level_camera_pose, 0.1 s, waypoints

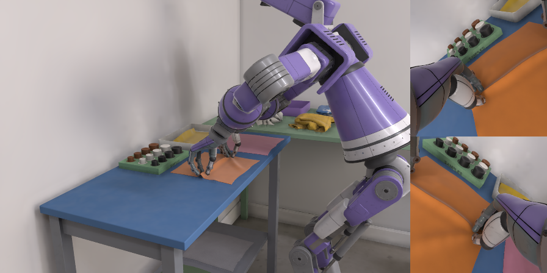R 81 470 1389, -1 100 0, -90 0 44, 8, tips 15 35 122, 21 51 123, 4 66 125, -13 56 122. L -11 468 1222, -1 100 0, 86 1 -51, 14, tips 15 -38 124, 21 -62 126, 4 -72 126, -12 -59 121. Base. Camera 484, -1 27 96, 100 2 0
R520617597499600500410500544008t500500500i500500500m500500500r500500500 L497617556499600500586501449014t500500500i500500500m500500500r500500500 B500500500

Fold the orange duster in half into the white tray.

R520617597500600500410500544003t501503499i500499500m500497499r500499500 L497617556500600500586500449008t500496500i500506500m500502500r500505500
